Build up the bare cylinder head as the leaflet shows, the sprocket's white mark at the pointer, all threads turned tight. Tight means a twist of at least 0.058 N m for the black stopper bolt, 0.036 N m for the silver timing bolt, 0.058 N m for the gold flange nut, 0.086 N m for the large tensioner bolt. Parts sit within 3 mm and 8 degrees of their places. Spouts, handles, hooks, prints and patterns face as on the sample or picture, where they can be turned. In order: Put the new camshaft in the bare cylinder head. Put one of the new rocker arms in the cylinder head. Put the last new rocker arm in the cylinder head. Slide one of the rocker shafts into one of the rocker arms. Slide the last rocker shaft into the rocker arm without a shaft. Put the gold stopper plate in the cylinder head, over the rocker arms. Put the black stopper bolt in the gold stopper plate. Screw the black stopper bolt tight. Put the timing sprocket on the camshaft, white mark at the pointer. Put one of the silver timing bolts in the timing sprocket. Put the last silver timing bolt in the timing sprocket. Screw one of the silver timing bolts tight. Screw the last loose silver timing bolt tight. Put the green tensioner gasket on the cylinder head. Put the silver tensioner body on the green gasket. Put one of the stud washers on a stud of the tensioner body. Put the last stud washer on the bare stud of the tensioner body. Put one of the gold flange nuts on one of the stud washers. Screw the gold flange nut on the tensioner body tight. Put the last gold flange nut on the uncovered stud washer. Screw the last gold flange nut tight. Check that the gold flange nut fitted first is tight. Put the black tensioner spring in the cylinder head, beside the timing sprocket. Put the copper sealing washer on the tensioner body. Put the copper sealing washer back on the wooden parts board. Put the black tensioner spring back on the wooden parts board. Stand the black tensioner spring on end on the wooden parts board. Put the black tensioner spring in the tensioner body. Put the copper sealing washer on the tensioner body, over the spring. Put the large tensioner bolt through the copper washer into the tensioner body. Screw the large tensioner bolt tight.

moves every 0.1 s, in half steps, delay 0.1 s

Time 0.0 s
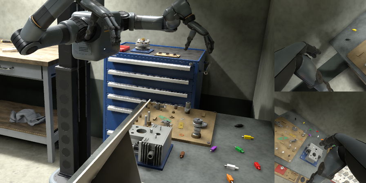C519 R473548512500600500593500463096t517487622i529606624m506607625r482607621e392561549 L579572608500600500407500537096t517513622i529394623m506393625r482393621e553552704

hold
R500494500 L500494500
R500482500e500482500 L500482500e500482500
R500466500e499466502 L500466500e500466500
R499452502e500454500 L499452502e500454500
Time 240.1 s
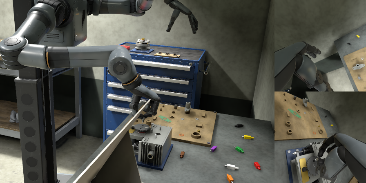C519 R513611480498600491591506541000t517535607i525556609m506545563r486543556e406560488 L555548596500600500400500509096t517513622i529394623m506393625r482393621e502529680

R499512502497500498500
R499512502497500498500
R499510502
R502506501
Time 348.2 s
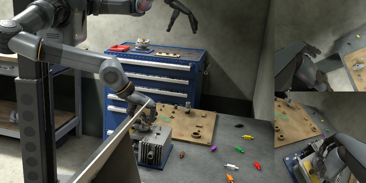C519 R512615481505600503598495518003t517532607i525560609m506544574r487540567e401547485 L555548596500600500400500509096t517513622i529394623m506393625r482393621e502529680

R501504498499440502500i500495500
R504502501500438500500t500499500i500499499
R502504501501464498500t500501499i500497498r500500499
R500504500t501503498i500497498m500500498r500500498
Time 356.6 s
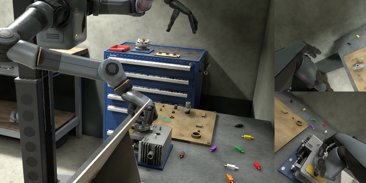C519 R512616480505600501595496468000t517536607i525556609m506544566r487540558e397556489 L555548596500600500400500509096t517513622i529394623m506393625r482393621e502529680

R498504499500608500500t502507497m500501498r500501499
R498504499498608499500r500501499
R497504500499610502500e592560533
R497502500499586502500t501504499i500497498
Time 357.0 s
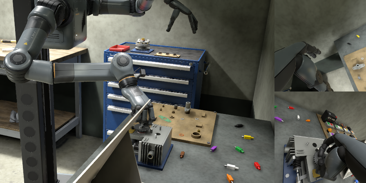C519 R512616480505600497547495412000t517536607i525556609m506545564r487542557e407576497 L555548596500600500400500509096t517513622i529394623m506393625r482393621e502529680

R498502499499542502500t500501500i500499500m500499501r500499501e540512509
Rt500499500i500501500
R497500498500500500500t500498500i500502500
R498500496500474500500t500497500i500503500
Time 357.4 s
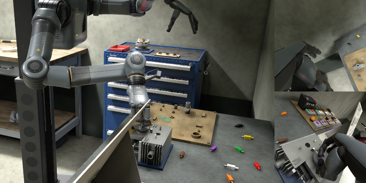C519 R512616481503600495510495401000t516535607i525556609m506544564r487541557e417580500 L555548596500600500400500509096t517513622i529394623m506393625r482393621e502529680

R502500497500434500500
R501498498500404500500
R500498500500394500500e418426464
R500498500500392500500
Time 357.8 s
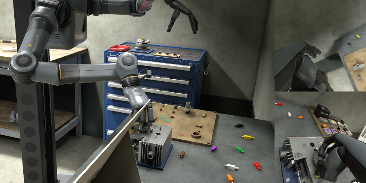C519 R512616480504600497549496413003t516532607i525559609m506544565r487541558e406573496 L555548596500600500400500509096t517513622i529394623m506393625r482393621e502529680

R503498502501392498500t501500500i500501500m500500504r500500503
R503498502501402498500m500500506r500499505e483394461
R503498502501420498500i500501500
R503498500501432498500m500500504r500500503
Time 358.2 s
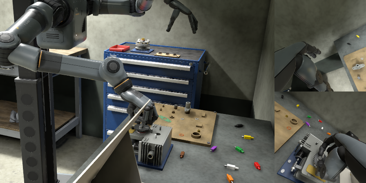C519 R512616480504600500596496472003t517532607i525560609m506544568r487541560e398554488 L555548595500600500400500509096t517513622i529394623m506393625r482393621e503529680

R501498498501436498500t500504501i500496500m500500505r500500505
R502498497501438498500t500505501i499495500e534466490
R504498498498438499500i499495500e524532500
R502500504500440500500t500500499i500499499e523566506
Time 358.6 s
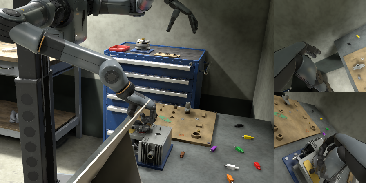C519 R512616480504600502598496520000t517535608i525558610m506544574r487540566e404538483 L555548596500600500400500509096t517513622i529394623m506393625r482393621e502529680

R499502504503460500500t501502498i500497497m500500499r500500499
Rt501505497i499494496m500500497r500500497
hold
R499500502499502502500t501503499i500497499m500500497r500500497
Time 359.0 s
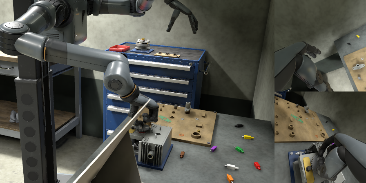C519 R513616481504600505588494547000t517535607i525556609m506544573r487540566e407547484 L555548595500600500400500509096t517513622i529394623m506393625r482393621e502529680

Rt501502499i500498499m500500497r500500497
R500502500500506500500m500500497r500500497
R500502497500528500500m500500497r500500497
R497502498500552500500t501504499i500497499m500500497r500501498
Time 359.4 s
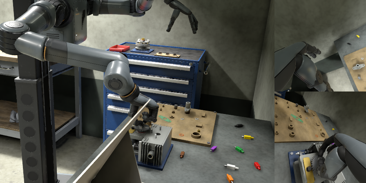C519 R513616481503600504589495545000t517535607i525556609m506544569r487540562e407547484 L555548595500600500400500509096t517513622i529394623m506393625r482393621e502529680

R496502499500564500500t501505498i500495498m500500497r500501498e466484503
R496502502500568500500m500500497r500501498e462528512
R499502502500570500500t501506498i500493497m500501498r500501498
R499502502500574497500t501506497i499493496m500501498r500501498
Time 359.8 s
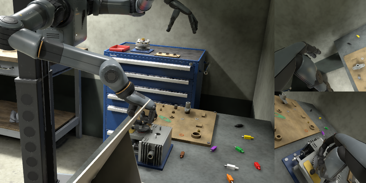C519 R512616480504600502600496504000t517536607i525557609m506544566r487541559e401545485 L555548596500600500400500509096t517513622i529394623m506393625r482393621e502529680

R497502500498586499500t501507497
R497502500500600500500r500501499
R498502499500606500500i499492496
R498502499498606499500
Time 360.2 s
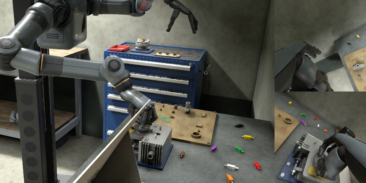C519 R512616480505600500583496445000t517536607i525557609m506545564r486542557e398564492 L555548596500600500400500509096t517513622i529394623m506393625r482393621e502529680

R498502499498606499500
R497502500499602502500t501506498i500494497e592550529
R500500500499568502500t501503499i500498499
R500498500t500500499i500501500
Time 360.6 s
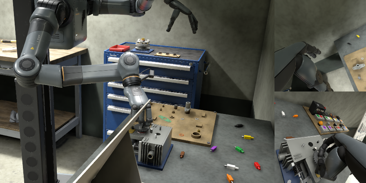C519 R511616481504600496522496403000t517535607i525556609m506545564r486543557e413579499 L555548596500600500400500509096t517513622i529394623m506393625r482393621e502529680

Rt500499500i500502500
R498498499500494500500t500498500i500503500
R500498497500460500500t500497500i500503500e462472478
R502498497500420500500
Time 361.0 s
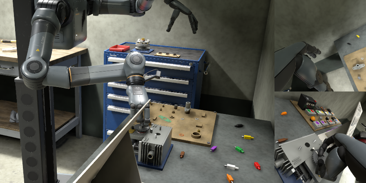C519 R511616481503600495512495401001t517534607i525558609m506545564r486543557e417580500 L555548595500600500400500509096t517513622i529394623m506393625r482393621e502529680

R501500498500398500500
R500500500500392500500e422422465
R500498503500390500500
R503498502501394498500t500501500i500501500m500499504r500498504
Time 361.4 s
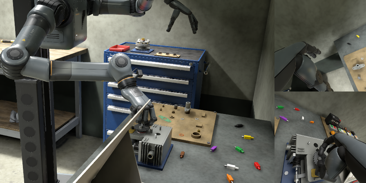C519 R512616480504600498571496430004t517532607i525560609m506545564r486543557e401567493 L555548595500600500400500509096t517513622i529394623m506393625r482393621e503529680

R504498501501408498500m500500506r500497506
R503498500501426498500m500500506r500498507
R502498501501436498500m500500506r500499506
R501496498501452498500m500499505r500500504
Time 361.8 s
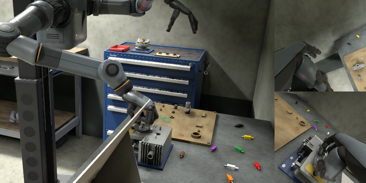C519 R512616480504600501599496489003t517533607i525561609m506544569r487540562e399546485 L555548595500600500400500509096t517513622i529394623m506393625r482393621e503529680

R501496498501476498500e520462492
Rm500500502
hold
hold
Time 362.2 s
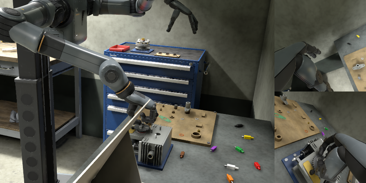C519 R513616480505600503599495512003t517533607i525561609m506543574r487540566e404537483 L555548596500600500400500509096t517513622i529394623m506393625r482393621e502529680

R500502500500476500500t500504501i499495500e510508500
R501502498497450500500e516536502
R504500501498440499500t500504500i499494499e520568507
R502502504500456500500t501499500i500499499
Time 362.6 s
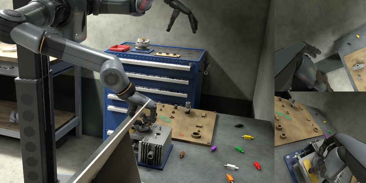C519 R513616480504600503596495529000t517535608i525558610m506544575r487540566e405540483 L555548596500600500400500509096t517513622i529394623m506393625r482393621e502529680

R500502503t501502498i500496497m500500499r500500499
R499502502500498500500t502505497i500496497m500500497r500500497
R497502500500502500500i500495498
R498502499500522500500t501505498i500496498m500500497r500500497
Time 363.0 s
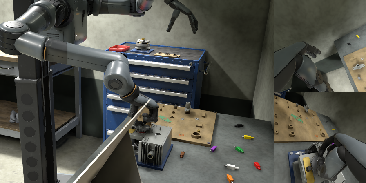C519 R513616481504600504588495546000t517535607i525556609m506544574r487540565e407547484 L555548595500600500400500509096t517513622i529394623m506393625r482393621e502529680

R497502498499548502500t501506498i500495498m500500497r500500497
R496502499500562500500i500494497m500500497r500500497e468470500
R496502502500566500500t501507497m500500497r500500497e464514509
R498502503501568498500i499493496m500500497r500500497
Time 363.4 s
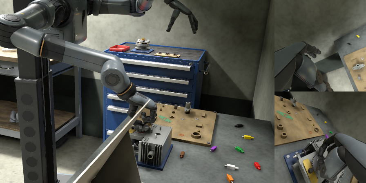C519 R513616480504600502598496519000t517535607i525557609m506544570r487540561e403542484 L555548596500600500400500509096t517513622i529394623m506393625r482393621e502529680

R499502502501570498500m500500497
R499502502500578500500m500500497r500501498
R499502502500594500500m500500497
R497502500498604499500
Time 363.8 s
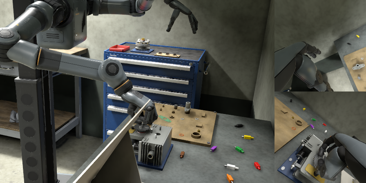C519 R512616480504600501595496468000t517535607i525557609m506544566r487541558e397556489 L555548595500600500400500509096t517513622i529394623m506393625r482393621e502529680

R497502500498606499500m500501499r500501499
R499502502498606499500
R500502500500608500500e593560531
R500500500499586502500t501504498i500496498e582532519
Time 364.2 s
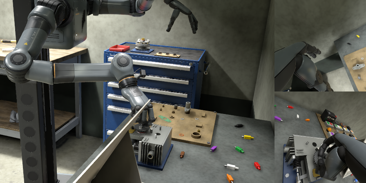C519 R511616480504600497546495411000t517535607i525557609m506545564r487542557e407576497 L555548596500600500400500509096t517513622i529394623m506393625r482393621e502529680

R500498500497542500500t500501500i500500501m500499500
Rt500499500i500501500
Rt500498500i500502500
R500498497500476500500t500497500i500503500
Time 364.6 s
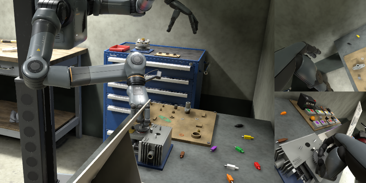C519 R511616481503600495510495401000t517535607i525557609m506544564r487542557e417580500 L555548596500600500400500509096t517513622i529394623m506393625r482393621e502529680

R502498497500434500500
R501498498500404500500
R500498500500394500500e416424463
R502498501500392500500
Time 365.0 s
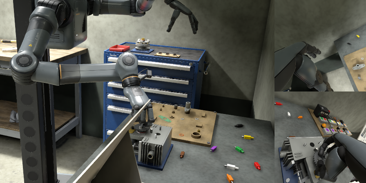C519 R512616480504600497548495413003t517532607i525560609m506544564r487542557e407573496 L555548596500600500400500509096t517513622i529394623m506393625r482393621e502529680

R503498502501394498500t500501500i500501500m500500504r500499504
R503498502501402498500m500500506r500498506
R502498501501418498500m500501507r500499507
R503498500501432498500m500500506r500499506
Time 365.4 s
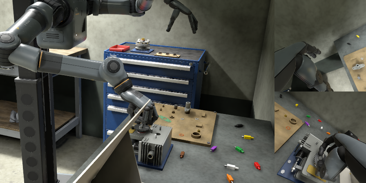C519 R512616480504600500595496470003t517532607i525560609m506544567r487541560e398554488 L555548595500600500400500509096t517513622i529394623m506393625r482393621e502529680

R503496500501444498500m500500505r500500504
R501496498501466498500e525446488
Rt500499500
hold
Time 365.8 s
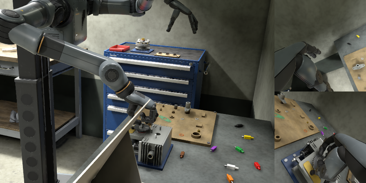C519 R513616480505600502599495510003t517533607i525561609m506544574r487540566e403537483 L555548595500600500400500509096t517513622i529394623m506393625r482393621e502529680

hold
R500500500500476500500t501503500i500496499
R503500500500452500500t501505500i500494499e517528500
R506500499500442500500e518566505
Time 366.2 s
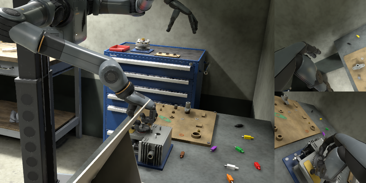C519 R512616480504600503598495517003t517533607i525560609m506544574r487540566e404537483 L555548596500600500400500509096t517513622i529394623m506393625r482393621e502529680

R502502504500454500500t500499500i500499500
Rt500502499i500498499
R499502502500496500500t501503498i500498498m500500498r500500498
R499502502500502500500t501504499i500496498m500500497r500500497
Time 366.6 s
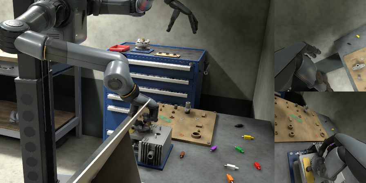C519 R513616481504600504589495546000t517534607i525556609m506544574r487540566e407546484 L555548595500600500400500509096t517513622i529394623m506393625r482393621e502529680

R498502499500520500500i500497498m500500497
R497502498499544502500i500496498m500500497r500500497
R496504499500560500500t501504499i500495498m500500497r500500497e471468499
R496504502500566500500t500505498i499494497m500500497e464514509
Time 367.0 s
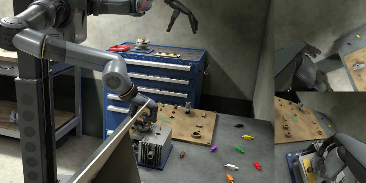C519 R513616480504600503595495532000t518535607i525557609m506544571r487540563e405542483 L555548595500600500400500509096t517513622i529394623m506393625r482393621e502529680

R498504503503568500500t500506498i499493497m500500497r500500497
R499504502501570498500t501507497i499492496m500500497
R499502502498578499500m500500497r500501497
R497502500498594499500m500500497
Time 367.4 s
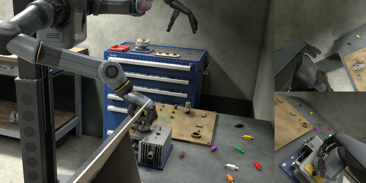C519 R512616480505600502599495484000t516535607i525557609m506544567r487540559e398550486 L555548595500600500400500509096t517513622i529394623m506393625r482393621e502529680

R497502500500604500500
R498502499500608500500m500501498r500501499
R500502500498606499500
R499502502498606499500e590558532
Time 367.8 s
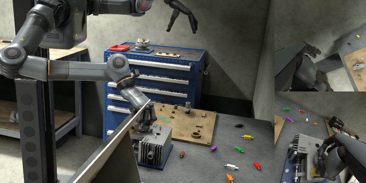C519 R512616480504600498563496422000t517535607i525557609m506544564r487542557e403571495 L555548596500600500400500509096t517513622i529394623m506393625r482393621e502529680

R499502502499588502500t501504499i500496498e581534520
R500500500499548502500t500501500i500499500
Rt500499500i500501500m500499501
R500498497498500499500t500498500i500502500
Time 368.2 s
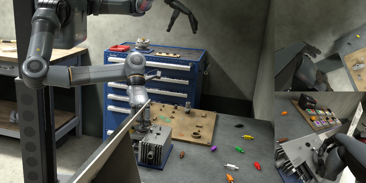C519 R512616481502600496510495401000t516535607i525556609m506545563r487542557e417580500 L555548596500600500400500509096t517513622i529394623m506393625r482393621e502529680

R500498497498478499500t500497500i500503500
R500498497500438500500
R501500498500406500500e416440463
R500498500500396500500t501500500i500501500m500500502r500499503
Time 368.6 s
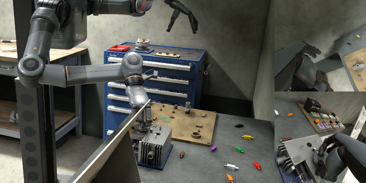C519 R512616480503600496529495405003t516532607i525559609m506544564r487542557e412577498 L555548596500600500400500509096t517513622i529394623m506393625r482393621e502529680

R502498501500392500500m500500506r500499505
R503498502501392498500m500500506r500499505e452404464
R503498502501402498500m500500506r500499506
R503496500501418498500m500500505r500499505
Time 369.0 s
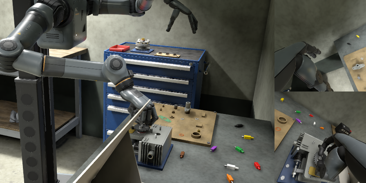C519 R512616480504600499588496452003t517532607i525560609m506544569r487541561e398560490 L555548595500600500400500509096t517513622i529394623m506393625r482393621e502529680

R503496500501432498500m500500504
R503498500501442498500
R503498500501464498500
R501496498501486498500
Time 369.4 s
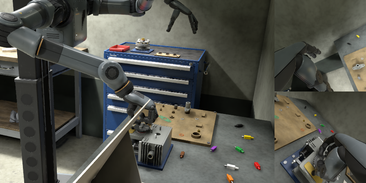C519 R512616481504600502600496504003t517532607i525560609m506544574r487540566e402539483 L555548595500600500400500509096t517513622i529394623m506393625r482393621e502529680

hold
hold
hold
hold
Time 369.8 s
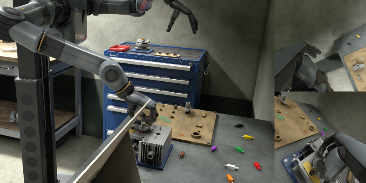C519 R513616480505600503599495510003t517532607i525560609m506544575r487540566e404536483 L555548596500600500400500509096t517513622i529394623m506393625r482393621e502529680

R500504500500522500500
R500506500500540500500t500503500i500497499
R499504502500532500500t500505500i499495499
Ri499495500
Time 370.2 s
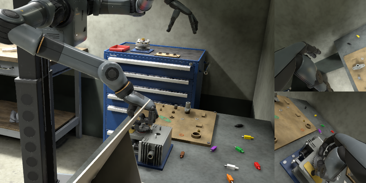C519 R513617480505600502600495496002t517533607i525559609m506544575r487540566e401540484 L555548595500600500400500509096t517513622i529394623m506393625r482393621e502529680

Rt500499500i500500501
Rt502507496i500494496m500500499r500500499
Rt503515491i499486490m500500497r500500497
Rt504521487i499482486
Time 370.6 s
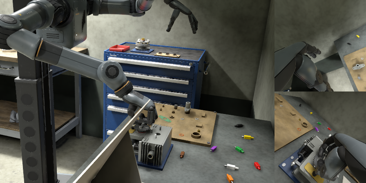C519 R513617480505600502599495490000t517535607i525556609m506544574r487540566e400542484 L555548595500600500400500509096t517513622i529394623m506393625r482393621e502529680

R498500499t504521488m500500497r500500497
R498502499500502500500t504522488i499481486m500500497r500500497
Rm500500497r500500497
R500502500500506500500m500500497r500500497
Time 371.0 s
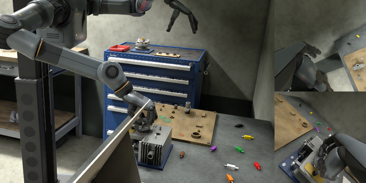C519 R512617480505600502599495490000t517536607i525556609m506544570r487540562e400543484 L555548596500600500400500509096t517513622i529394623m506393625r482393621e502529680

R498502499500532500500m500500497r500500497
R497502498500562500500
R497502498500578500500m500500497r500501498
R497502500500574500500
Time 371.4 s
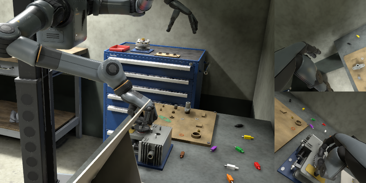C519 R512617480505600500594495467000t517536607i525556609m506544567r487540558e398552487 L555548596500600500400500509096t517513622i529394623m506393625r482393621e502529680

R498502499500548500500
Rt503516491i499484490m500501499r500501500
R498502499500504500500t501506497i500494497m500501500r500501500
R498502499500502500500t500499500i500501500m500500501r500499500
